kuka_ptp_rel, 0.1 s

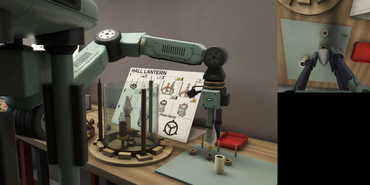R joints 19 123 98 94 58 81 -172, 419 -485 94, 0 0 -100, 90 -44 0, 33. Torso joints 607. Base. Camera -378 -348 367, 98 12 -18, 12 -99 0

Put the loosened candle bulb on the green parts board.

PTP_REL {A1 -0.20, A2 -0.41, A3 0.49, A4 1.03, A5 0.54, A6 -0.97, A7 -0.48}
GRIP(28.2)
